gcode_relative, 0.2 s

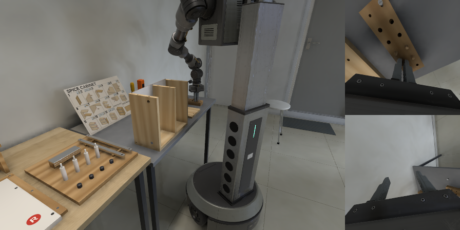R 624 -350 1222, 74 34 -57, -52 -24 -82, 70. L 396 -30 786, 0 0 -100, -25 -97 0, 6. Base. Camera -724 855 1279, 79 -46 -40, -52 -86 -3

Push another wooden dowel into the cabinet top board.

T2 G91 G1 X1.3 Y1.3 Z25.8 A-0.7 B0.0 C0.4 S0.0
